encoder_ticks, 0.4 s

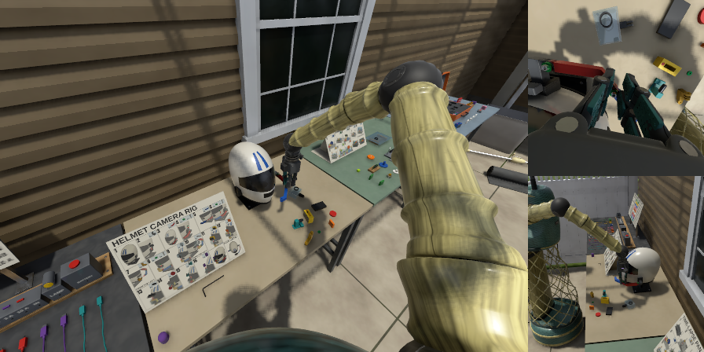R joints 114 28 23 81 -49 -45 -81, 855 -344 985, 1 0 -100, -97 -22 0, 17. Torso joints 825. Base. Head -15 40. Camera 132 -22 1683, 74 -19 -64, -26 -97 0
3349,2366,2310,2971,1495,1530,1131,17,825,0,0,2048,1880,2504

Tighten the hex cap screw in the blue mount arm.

3307,2408,2410,2951,1400,1471,593,17,825,0,0,2048,1880,2504
